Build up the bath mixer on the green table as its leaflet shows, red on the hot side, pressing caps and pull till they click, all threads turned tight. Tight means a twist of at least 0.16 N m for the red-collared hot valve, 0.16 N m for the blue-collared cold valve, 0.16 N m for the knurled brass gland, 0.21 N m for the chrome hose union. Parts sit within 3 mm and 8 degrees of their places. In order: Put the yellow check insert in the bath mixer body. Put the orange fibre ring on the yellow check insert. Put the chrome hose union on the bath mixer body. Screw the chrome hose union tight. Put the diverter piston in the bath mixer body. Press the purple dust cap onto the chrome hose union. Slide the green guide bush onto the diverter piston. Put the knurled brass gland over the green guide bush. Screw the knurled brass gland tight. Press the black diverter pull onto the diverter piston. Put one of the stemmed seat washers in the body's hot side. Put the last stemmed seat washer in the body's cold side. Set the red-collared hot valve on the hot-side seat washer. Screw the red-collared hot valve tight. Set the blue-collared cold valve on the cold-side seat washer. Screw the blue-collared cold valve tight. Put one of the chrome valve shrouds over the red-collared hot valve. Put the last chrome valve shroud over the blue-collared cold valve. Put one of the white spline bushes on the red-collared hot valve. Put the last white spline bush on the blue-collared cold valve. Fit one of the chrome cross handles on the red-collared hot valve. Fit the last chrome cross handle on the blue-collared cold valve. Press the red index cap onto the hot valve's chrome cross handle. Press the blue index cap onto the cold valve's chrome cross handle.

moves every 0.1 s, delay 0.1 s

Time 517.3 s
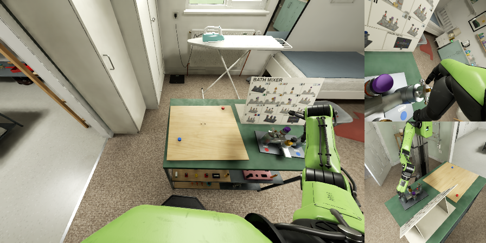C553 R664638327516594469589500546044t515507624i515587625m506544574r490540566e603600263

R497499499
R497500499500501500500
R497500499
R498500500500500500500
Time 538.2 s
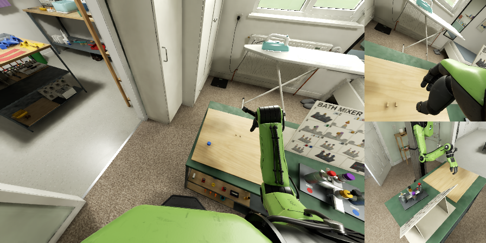C553 R594635340501600500573500568033t514523625i523571626m506571626r490541566e580622259

R457515495500482501500
R458515494500482501500
R459515494500482500500
R458515494500481500500
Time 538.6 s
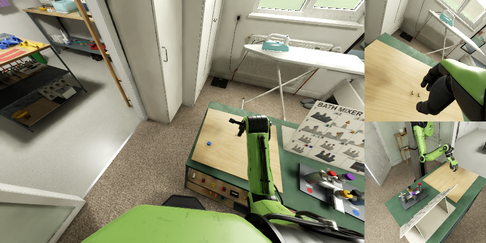C553 R578641337500600500553500585033t514523625i523571626m506571626r490541566e569629253

R458515494500481500500
R457516494500482500500
R457516494500482501500
R456516493500482500500
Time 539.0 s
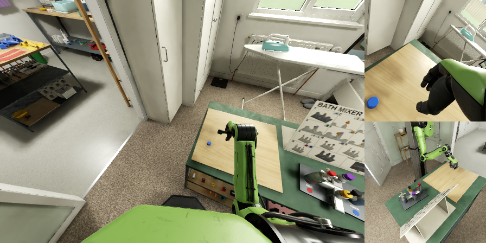C553 R561647335500600500529500596033t514523625i523571626m506571626r490541566e556633247

R456515493500482500500
R460514494500484500500
R466512495500486500500
R479507497
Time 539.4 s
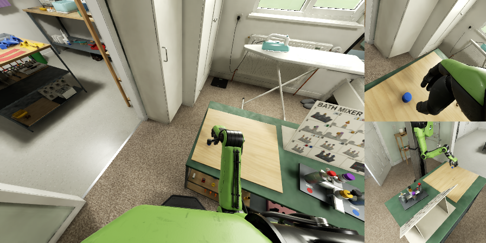C553 R544653333500600500504500600033t514523625i523571626m506571626r490541566e541636243

R491503499499497501500
hold
R500500501500500500500
R500500500
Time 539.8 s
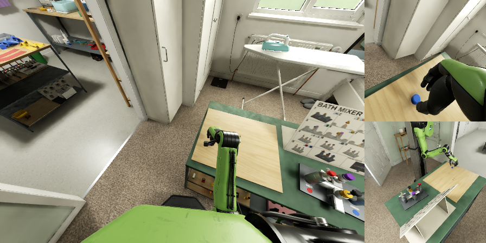C553 R540655332500600500499500600033t514523625i523571626m506571626r490541566e536635242

hold
R500501499
R499509499
R499516498
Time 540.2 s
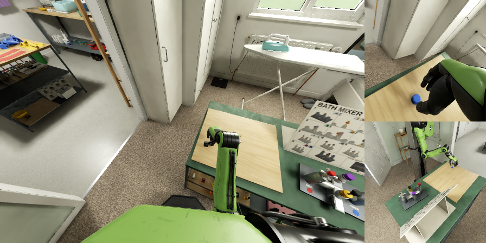C553 R540655332500600500499500600033t514523625i523571626m506571626r490541566e536636241

R499519498
R499517499
R500511500
hold
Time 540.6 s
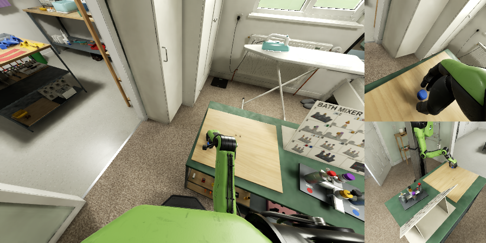C553 R540662331500600500500500600033t514523625i523571626m506571626r490541566e535636238

hold
Rt500507500i500494500m500494500
hold
Rt500508500i500494500m500494500
Rt500508499i500494500m500494500
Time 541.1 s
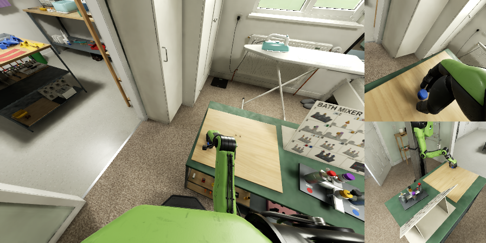C553 R540662331500600500500500600027t515525625i524567626m506567626r490541566e535636238

Rt500508499i500494500m500494500
Rt500508499i500494500m500494500
Rt501503499i500498499m500499499
Rt501511497i499495498m500496498r500500499
